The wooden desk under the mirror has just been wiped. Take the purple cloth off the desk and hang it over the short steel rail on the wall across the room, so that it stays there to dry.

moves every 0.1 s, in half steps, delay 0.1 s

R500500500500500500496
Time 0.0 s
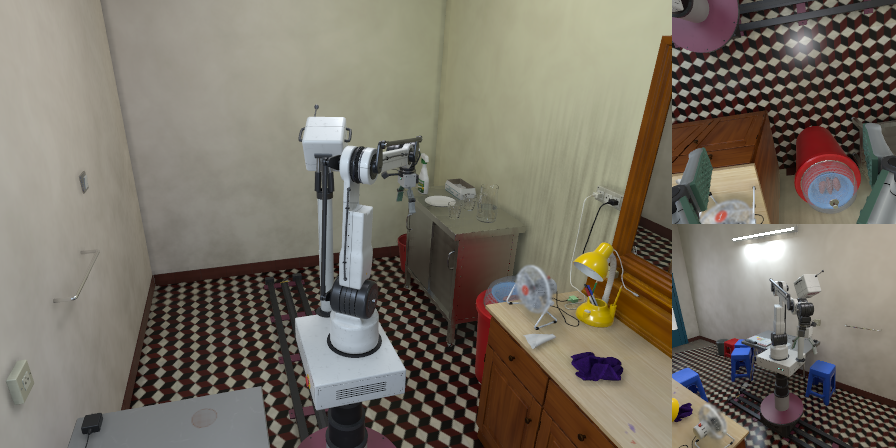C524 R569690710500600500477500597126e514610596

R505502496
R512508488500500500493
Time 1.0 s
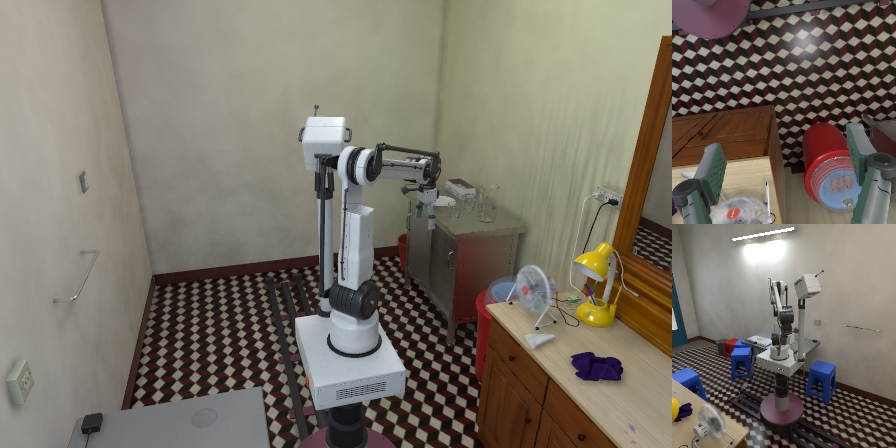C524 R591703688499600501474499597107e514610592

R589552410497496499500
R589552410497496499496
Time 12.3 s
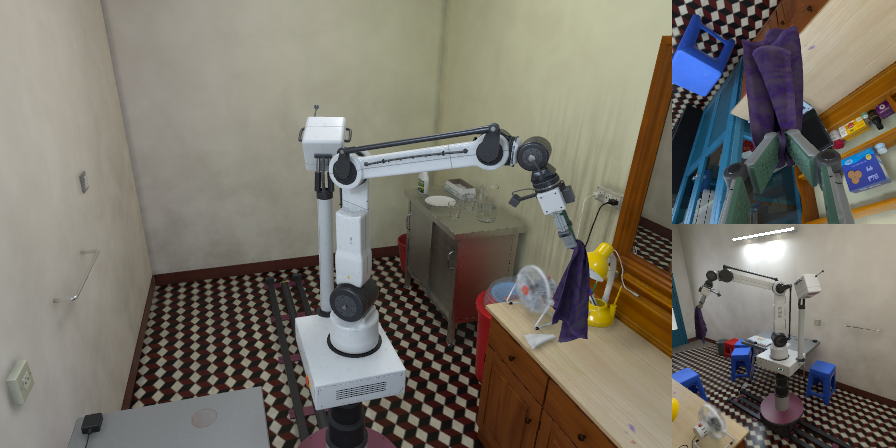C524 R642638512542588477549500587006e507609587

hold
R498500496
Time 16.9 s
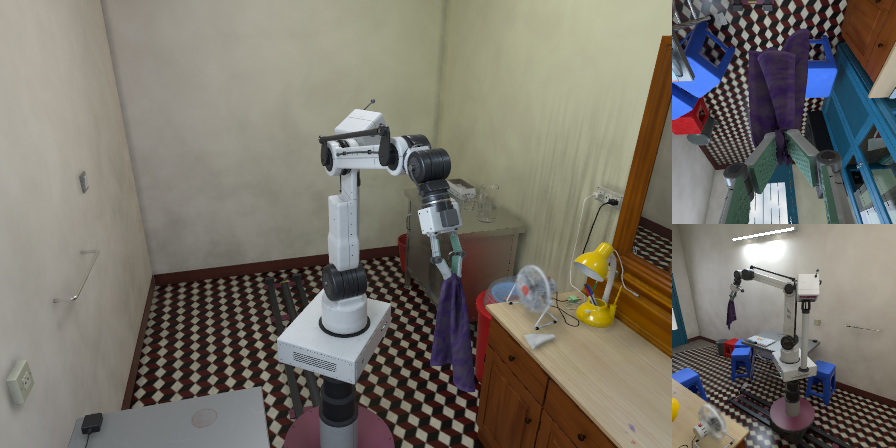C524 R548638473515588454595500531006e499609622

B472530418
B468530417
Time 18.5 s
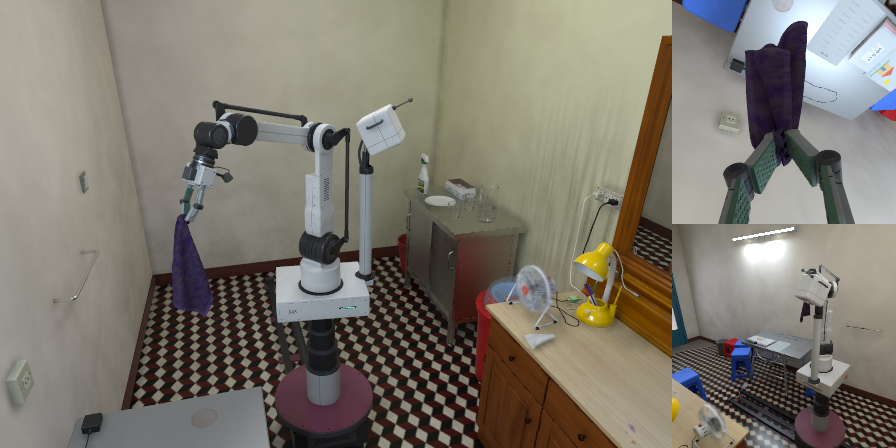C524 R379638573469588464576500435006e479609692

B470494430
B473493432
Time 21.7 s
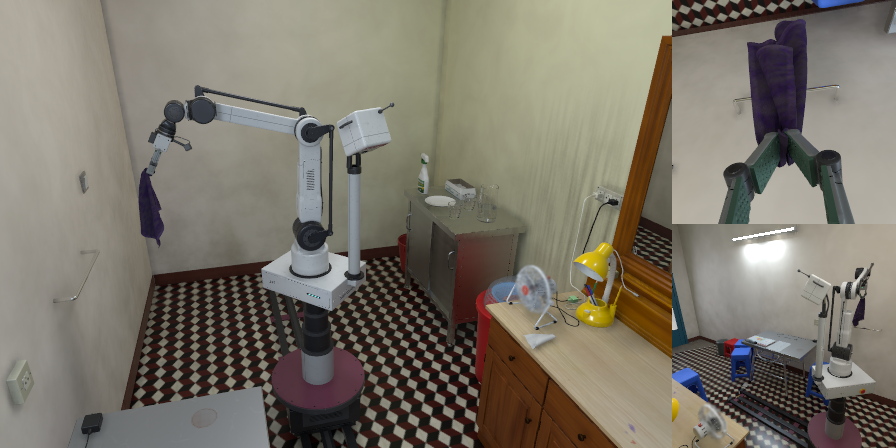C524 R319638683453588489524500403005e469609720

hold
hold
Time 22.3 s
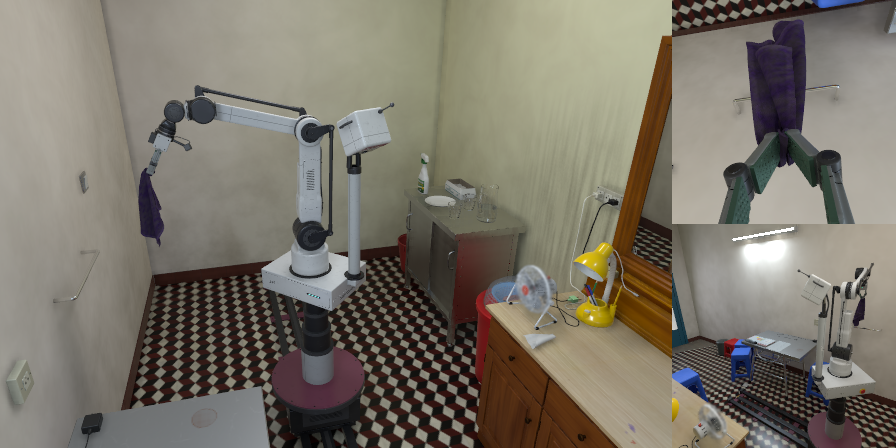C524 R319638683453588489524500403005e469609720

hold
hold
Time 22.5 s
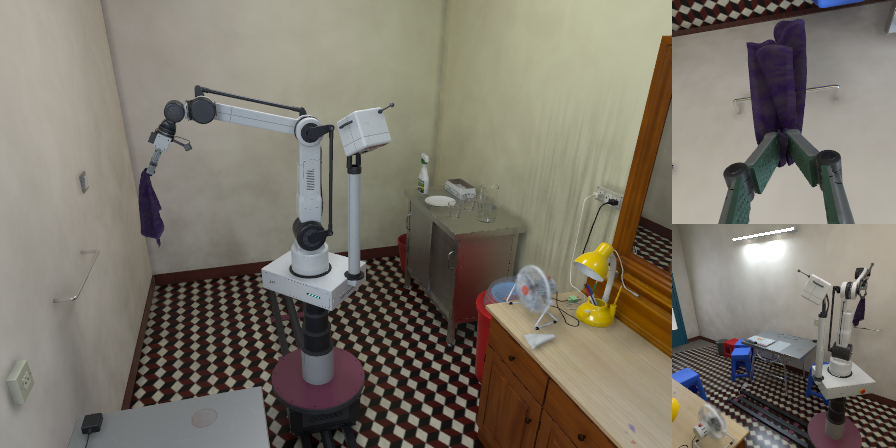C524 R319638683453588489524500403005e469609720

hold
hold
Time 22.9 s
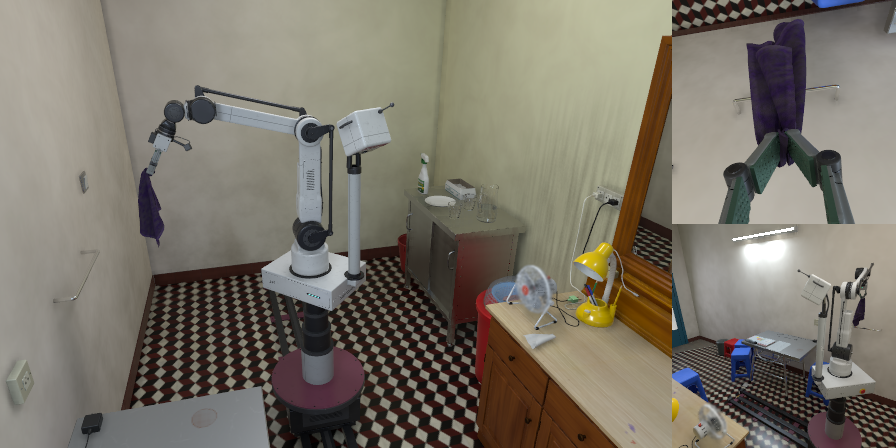C524 R319638683453588489524500403005e469609720

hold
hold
R488502497499500503500
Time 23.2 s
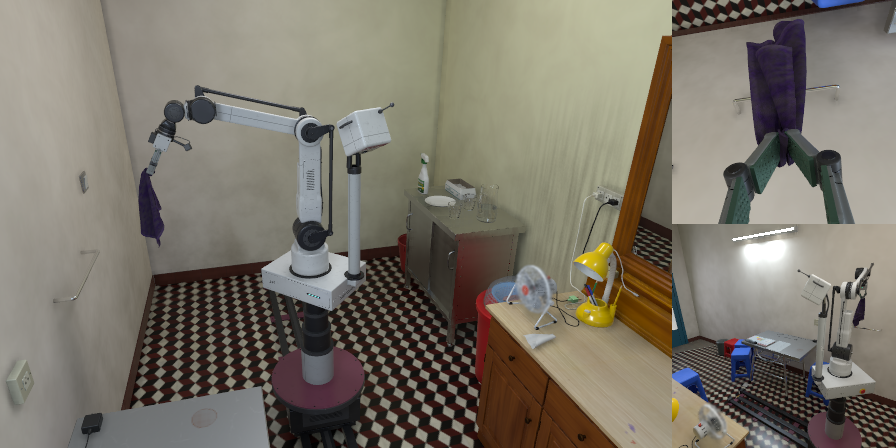C524 R319638683453588489524500403005e469609720

R472504493498500505500
R444510489498500510500
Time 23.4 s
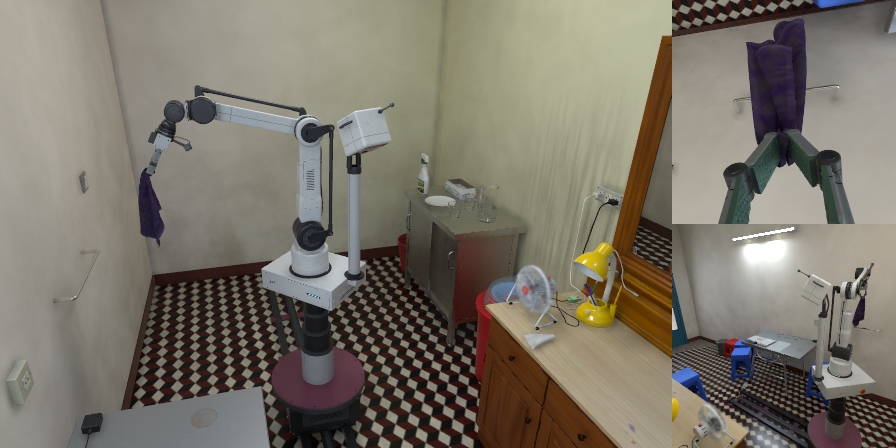C524 R318638682453587489524500403005e468609720

R417514483496502515500
R391518478494502520500
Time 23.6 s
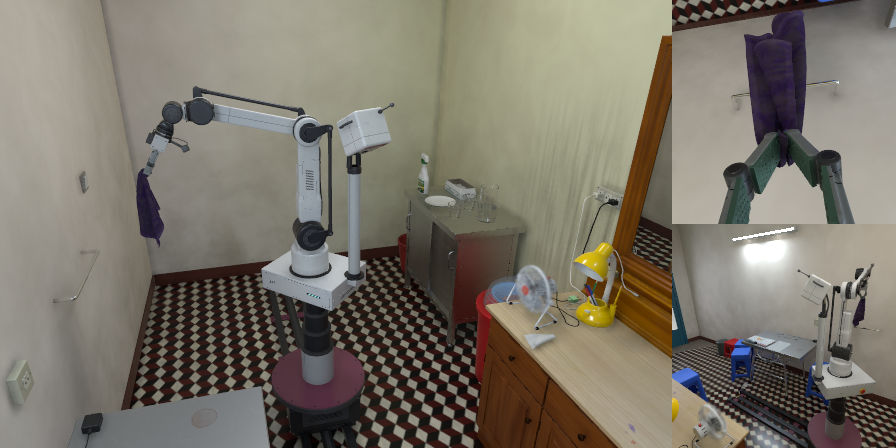C524 R313639681450586488524500403005e465609719

R374520475494502525500
R366520472493502528500
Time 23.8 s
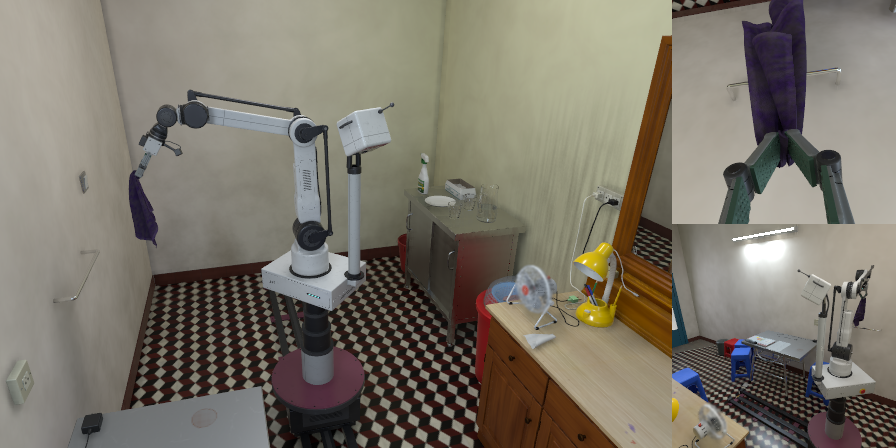C524 R304640680445583487523500403005e459610717

R361520472493502528500
R361522472493500528500
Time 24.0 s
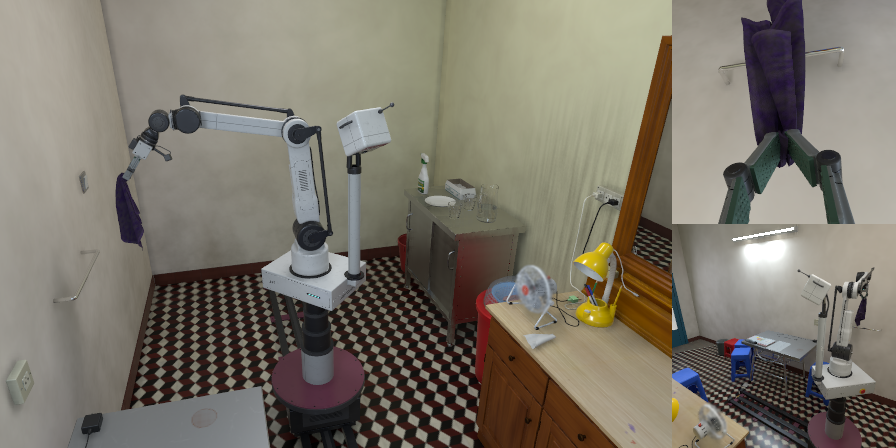C524 R292642677439578486523500403005e451610716

R361522472493500528500
R363522471493502528500
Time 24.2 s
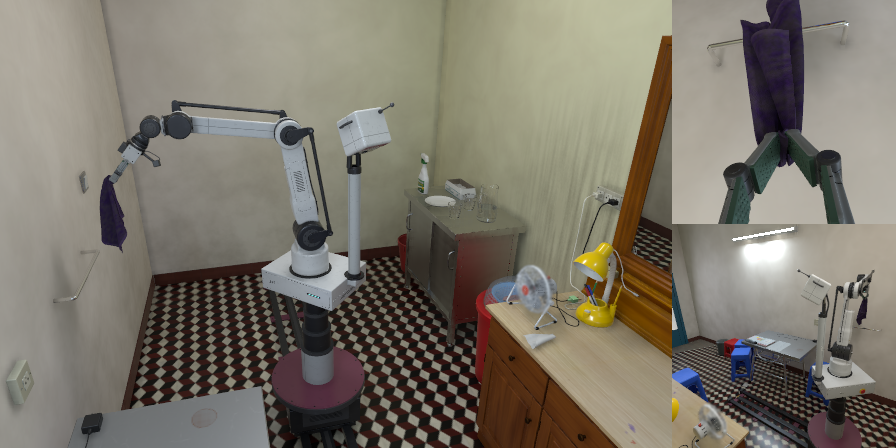C524 R280644675433573484523500403005e444612714

R366520472493502528500
R370516472496502524500
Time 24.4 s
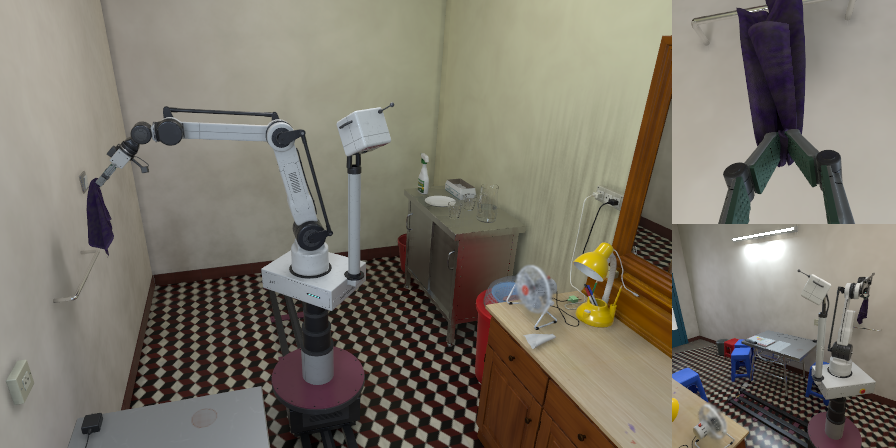C524 R268646673428567483522500403005e436614712

R380514474496500520500
R394508476497500512500
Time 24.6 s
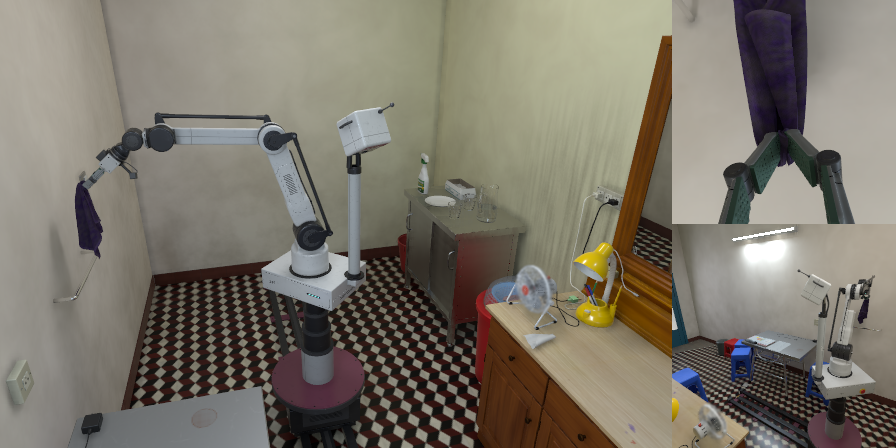C524 R257647670423562483522500402005e427617710

R407506479
R421514482
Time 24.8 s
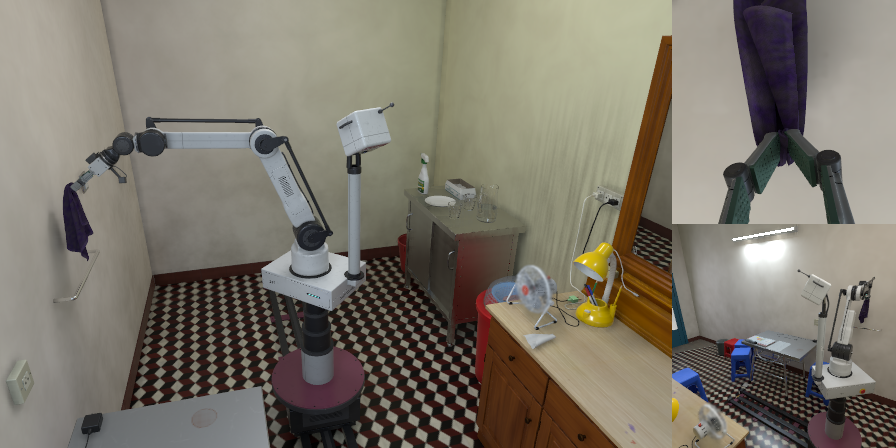C524 R246648668421559482522500402005e420620708

R433528485
R453552489
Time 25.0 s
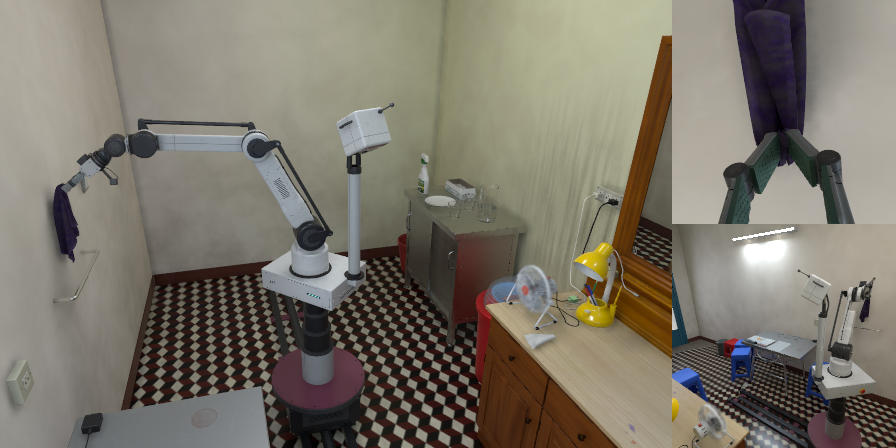C524 R241649667421559482522500402005e413623707

R471572494
R485594496
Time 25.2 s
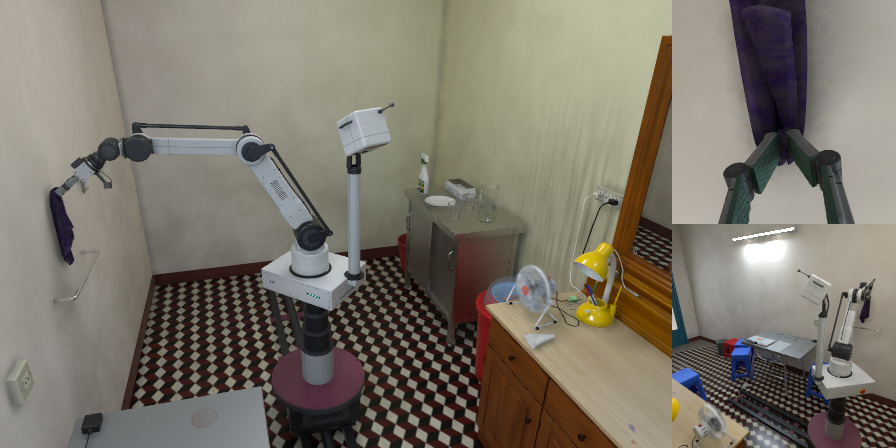C524 R237654666421558482522500402005e411625706

R495606498
R499612498
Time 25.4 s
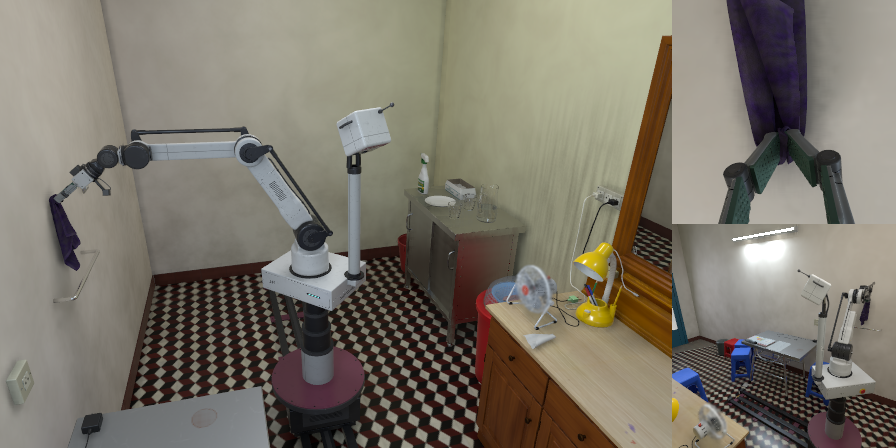C524 R236665666421558482522500402005e410625706

R500614500
R500614500
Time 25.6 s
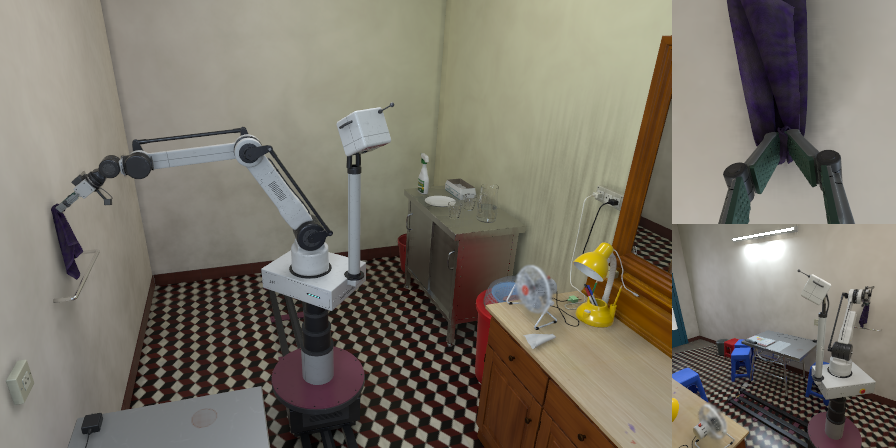C524 R236672666420558482522500402005e410626706

R500614500
R501614502
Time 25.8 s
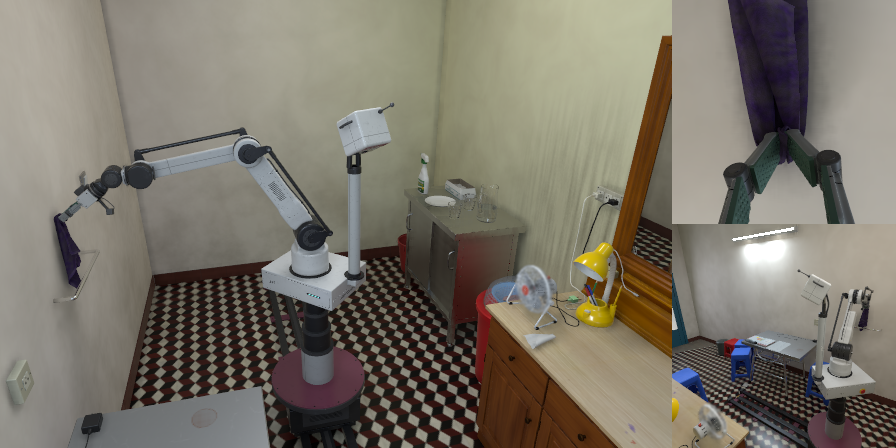C524 R236682666420558482522500402005e408627706

R505610502
R518598505
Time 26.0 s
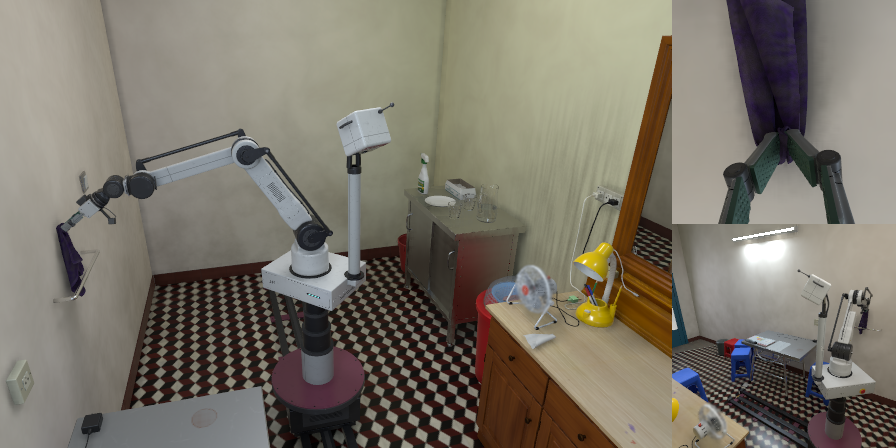C524 R236692666420558482522500402005e406628705

R535584508
R561560513
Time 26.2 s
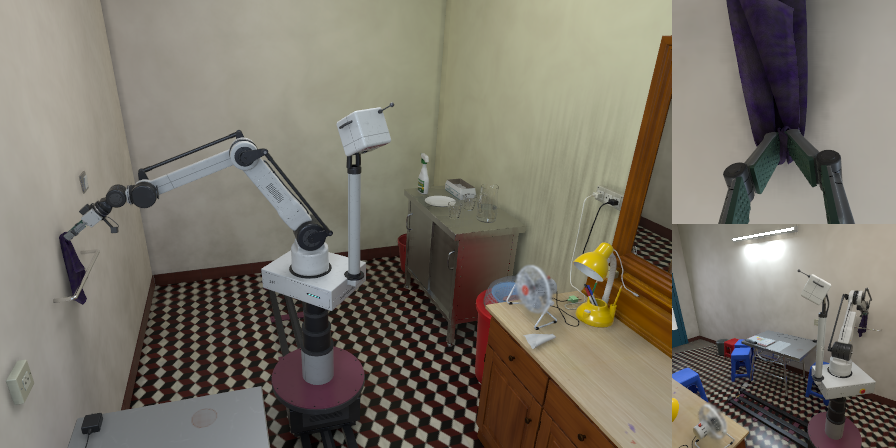C524 R237700666421558482522500402005e406628705

R584540519
R601528524
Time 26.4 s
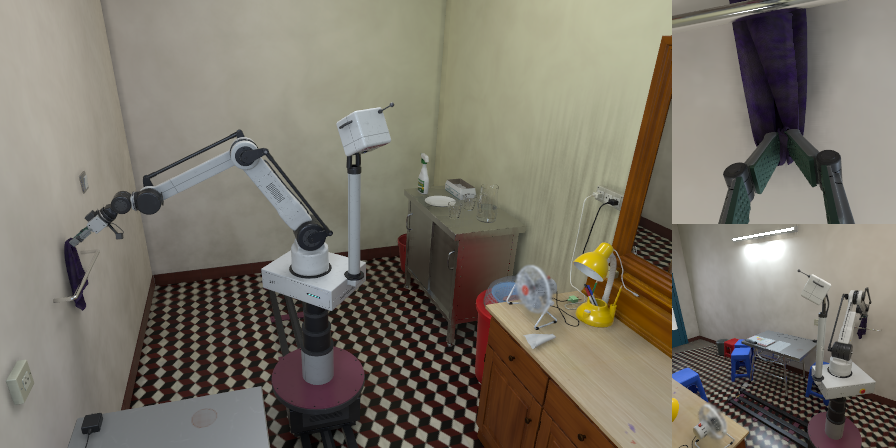C524 R243705667421558482522500402005e410626706

R608528525
R607540525
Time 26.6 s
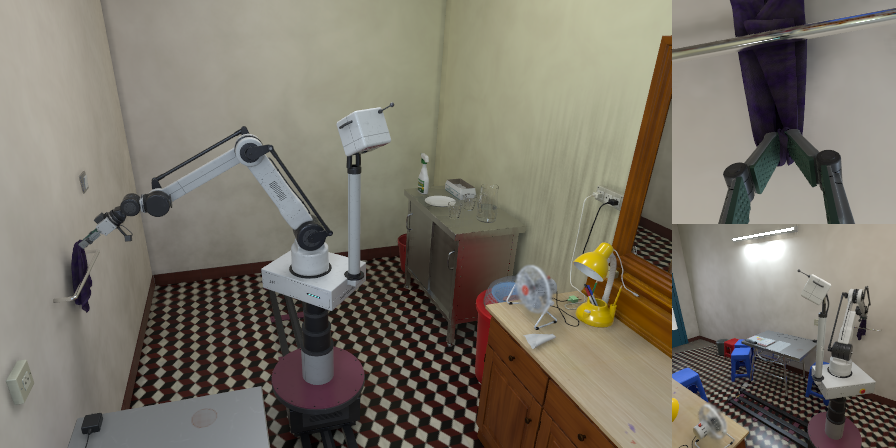C524 R254708670421558482522500402005e416622707

R601556524
R591574520
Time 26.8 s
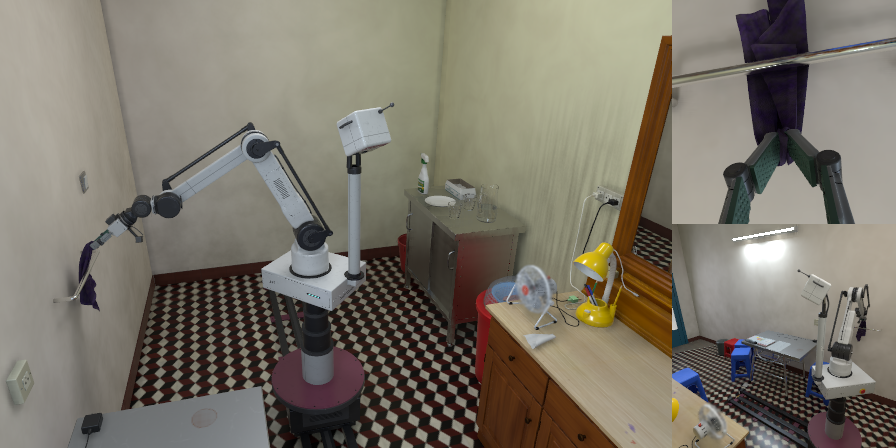C524 R263713672420558482522500402005e421620709

R579588518
R561600513
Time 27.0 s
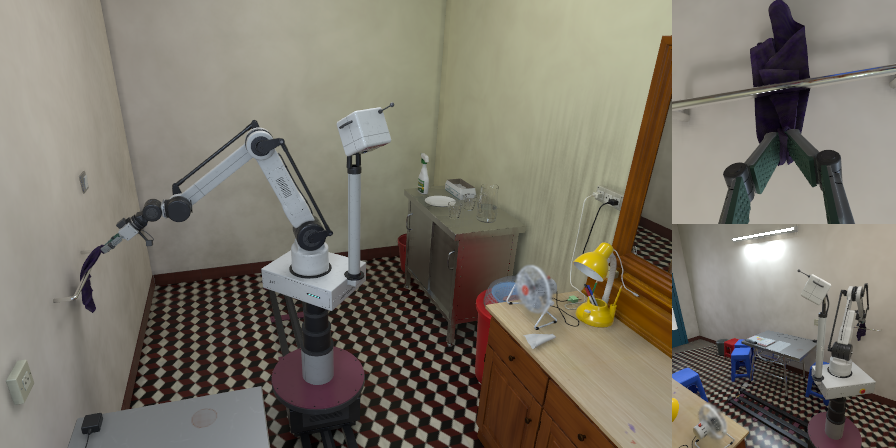C524 R269718673420558482522500402005e422619709

R544610510
R522616505
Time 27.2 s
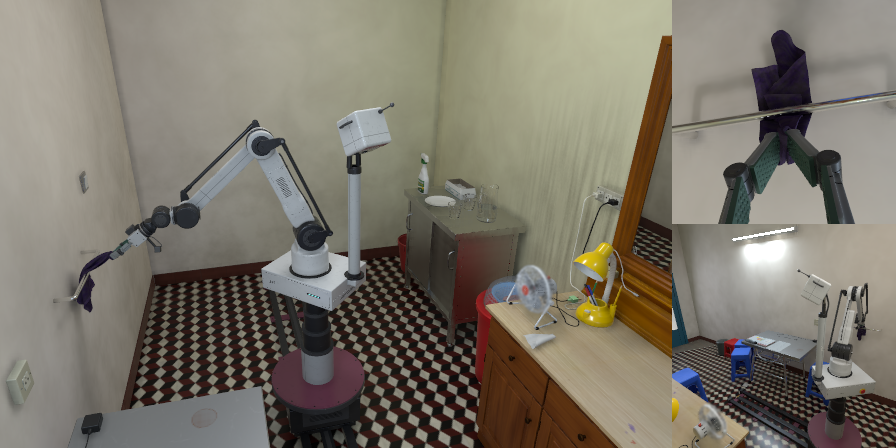C524 R275729674420558482522500402005e420620708

R505620502
R486618498
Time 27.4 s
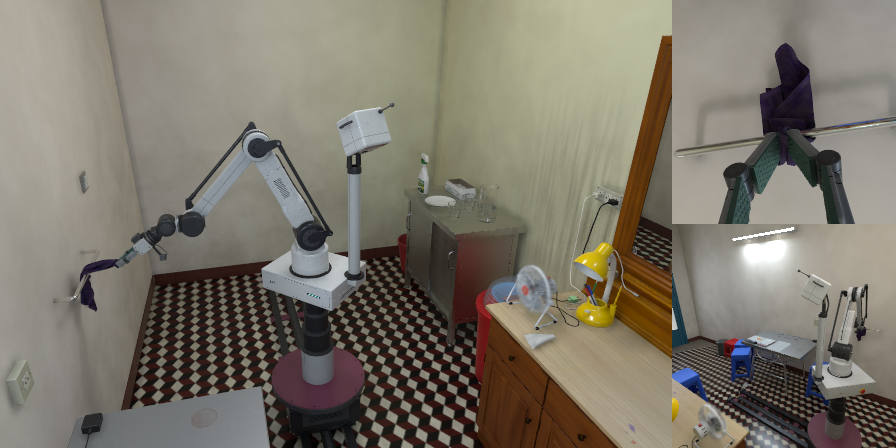C524 R276737675420558482522500402005e413624707

R471616494
R450608488
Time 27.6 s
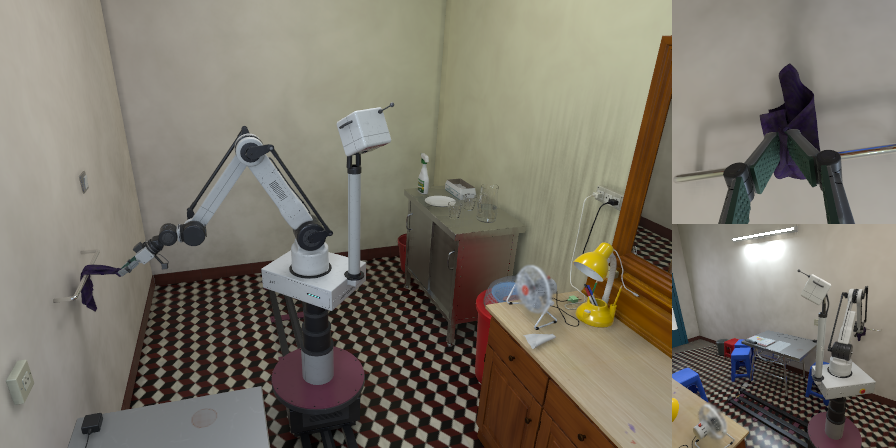C524 R274747674420558482522500402005e405629705

R436598486
R428582483
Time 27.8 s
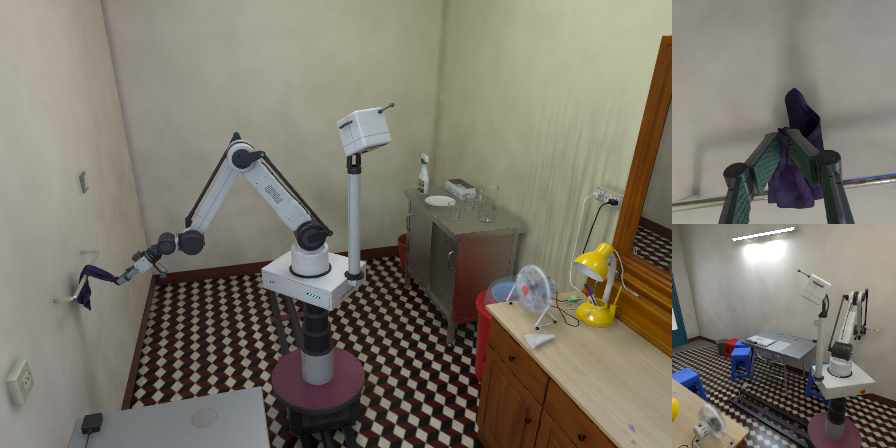C524 R270756673421558482522500402005e397635703

R431566484
R443546487
